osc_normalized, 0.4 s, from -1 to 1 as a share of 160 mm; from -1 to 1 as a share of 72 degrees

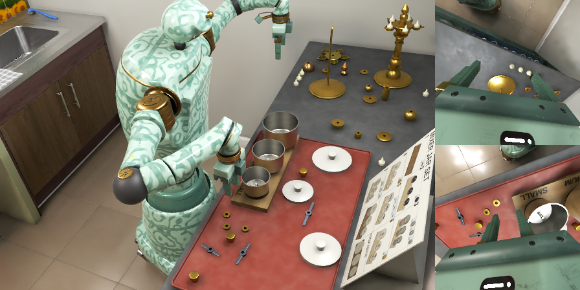R 346 -334 107, -1 3 -100, 25 97 2, 36. L 385 384 188, 0 0 -100, 0 100 0, 110. Base. Camera 627 -1250 1061, -25 73 -63, 96 25 -9

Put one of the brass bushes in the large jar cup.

[-0.091, -0.150, -0.317, -0.016, -0.003, -0.102, 0.34, 0.000, 0.000, 0.000, 0.000, 0.000, 0.000, -1.00, 0.000, 0.000, 0.000]
